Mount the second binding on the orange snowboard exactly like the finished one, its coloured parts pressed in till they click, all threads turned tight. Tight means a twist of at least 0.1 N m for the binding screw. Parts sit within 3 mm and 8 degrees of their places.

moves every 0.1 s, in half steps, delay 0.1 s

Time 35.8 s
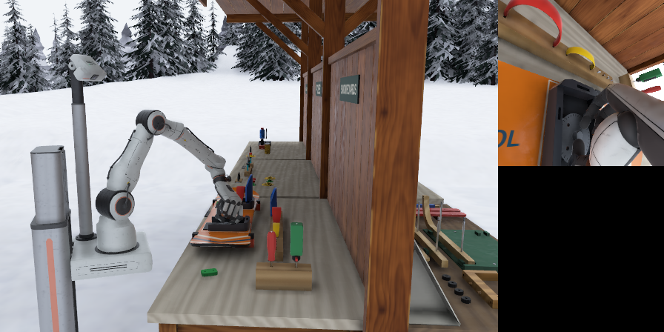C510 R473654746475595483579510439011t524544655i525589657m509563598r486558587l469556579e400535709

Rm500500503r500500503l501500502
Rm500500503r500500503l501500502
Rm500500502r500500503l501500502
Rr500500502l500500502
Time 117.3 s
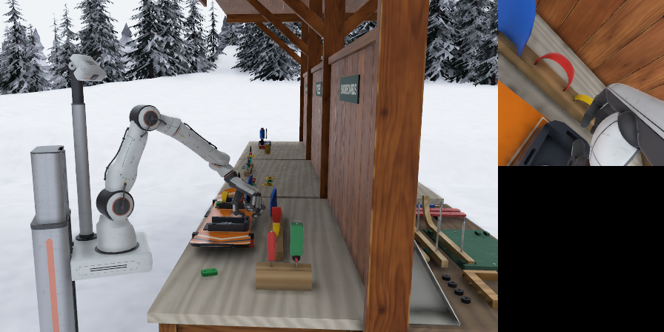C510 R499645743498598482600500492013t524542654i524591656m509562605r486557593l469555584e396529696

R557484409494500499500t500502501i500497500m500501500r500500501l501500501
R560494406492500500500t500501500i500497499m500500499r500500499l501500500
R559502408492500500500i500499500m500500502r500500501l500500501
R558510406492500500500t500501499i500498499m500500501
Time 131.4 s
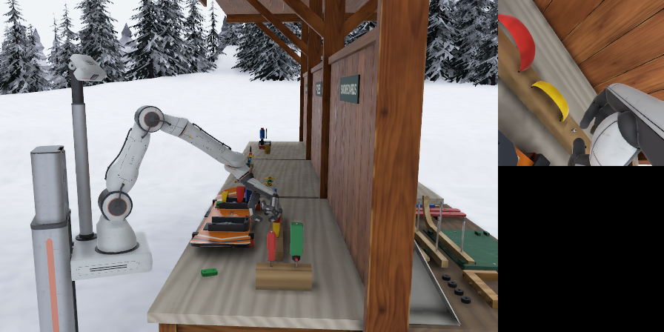C510 R521644712498595469600502499009t524545655i525589657m509562605r486557593l470555584e407533691

R539548472499510496500
R521544483
R505536497
R498528500
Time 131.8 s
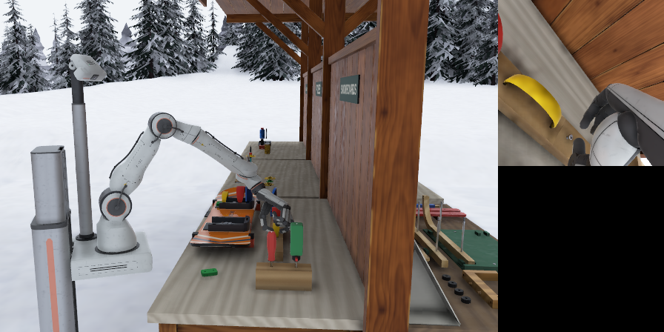C510 R529653706497595469600501493009t524545655i525589657m509562605r486557593l470555584e414537692

R498520500
R498510500
hold
hold
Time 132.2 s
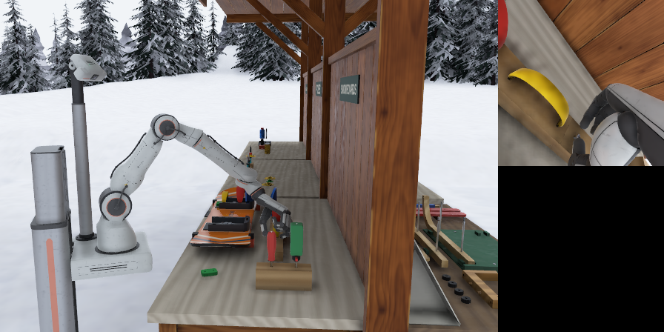C510 R529658706498595469600500494009t524545655i525589657m509562605r486557593l470555584e416538693

hold
Rt500505500i500497500
Rt500507500i501495500
Ri501495500
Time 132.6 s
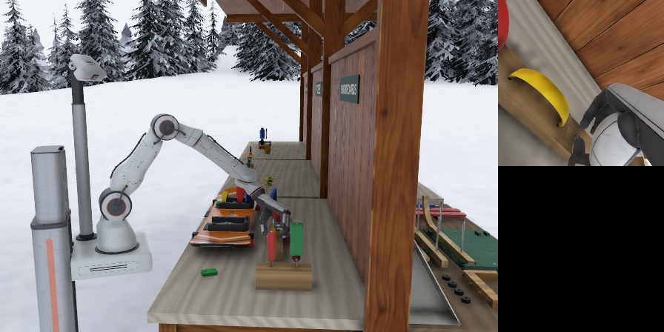C510 R529658706498595469600500494004t524549655i525587657m509561605r486557593l470555584e416538693

Ri501494500
Rt500502500i500495500
Rt500502500i500495500
Rt500503500i500494500
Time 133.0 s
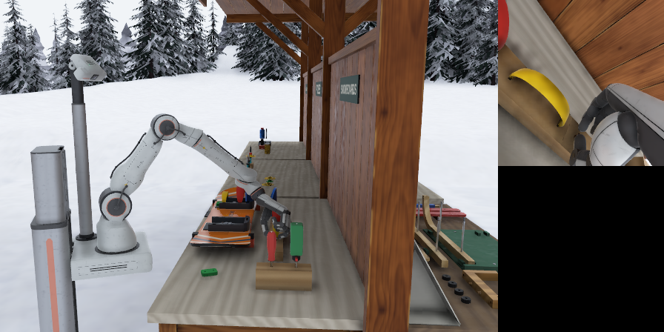C510 R529658706498595469600500494000t524553655i526581657m509561605r486557593l470555584e416538693

Rt500504500i501494500
Rt500504499i501494499
Rt500501498i500498498
Rt501502498i501497497m500500497r499500497l501501498
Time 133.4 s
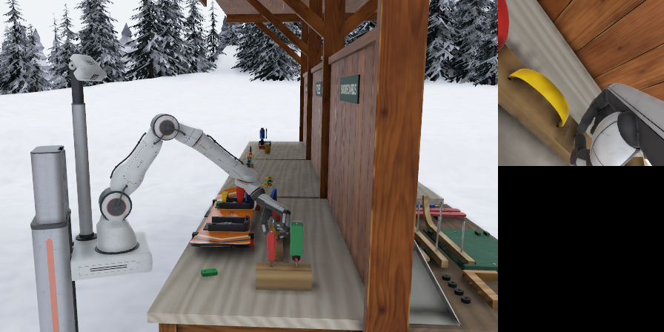C510 R529658706498595469600500494000t524554656i526578658m509561605r486557593l470555584e416538693

Rm500500496r500500496l501501496
Rm500500495r500500496
Ri500498499m500500496r500501496l500500496
hold
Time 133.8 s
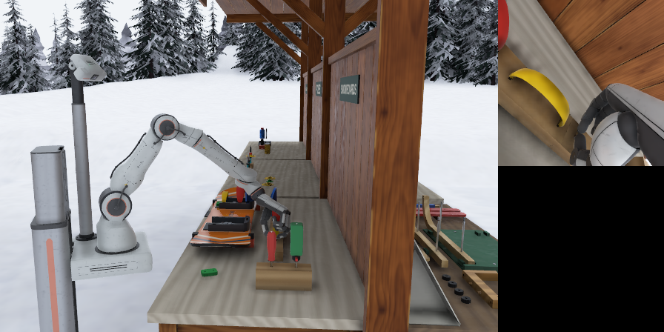C510 R529658706498595469600500494000t525553655i527578657m509562600r486557590l470556581e416538693

R498494498m500501497r499501497
R498488498
R500484498
R500482500
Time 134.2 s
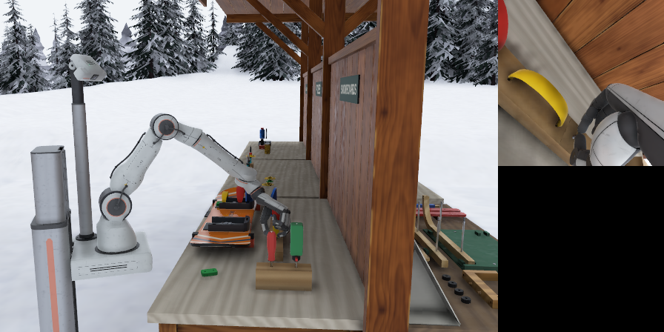C510 R529656706498595469600500494000t525553655i526578657m509563597r486558586l469556578e415538693

R500480500
R498476498
R498482498
hold
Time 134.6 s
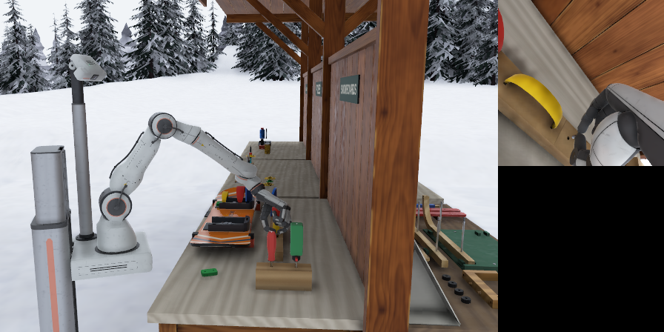C510 R529652706498595469600500494000t525553655i526578657m509563597r485558586l469556578e413536692

hold
hold
hold
R483488508500504500500
R465476517500506500500
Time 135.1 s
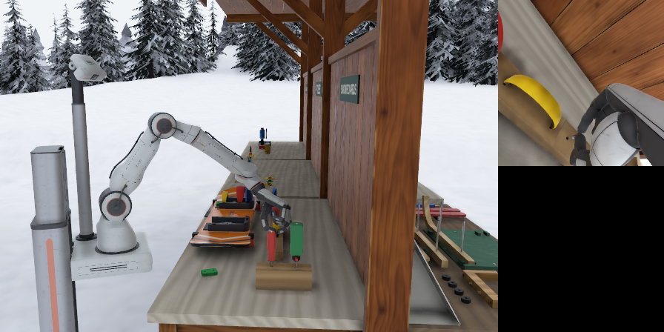C510 R529652706498595469600500493000t525553655i526578657m509563597r485558586l469556578e413537692

R445468532500508500500
R430470539500512500500
R421474545500514502500
R416478548500514502500
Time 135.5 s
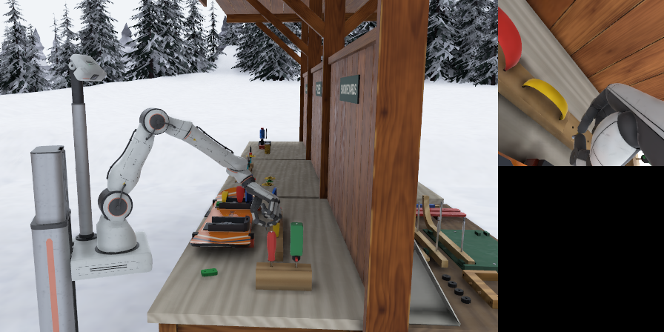C510 R514645715496595470599499484000t525553655i526578657m509563597r485558586l469556578e403531693

R416482548498514502500
R416486548498514502500
R416490548500514502500
R414492548501514504500
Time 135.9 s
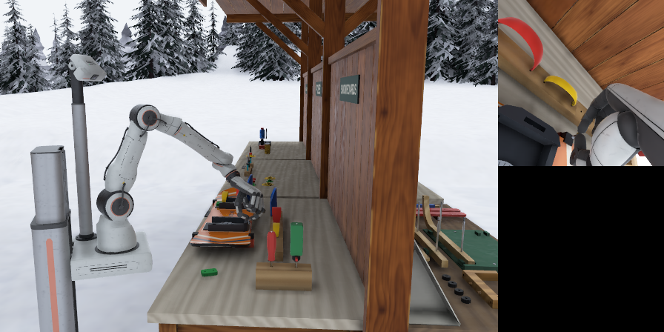C510 R495642726494595470597498474000t525553655i526578657m509563597r485558586l469556578e394529695

R412498549499514504500
R414504550499514504500
R419512545501514504500
R428520539501512504500
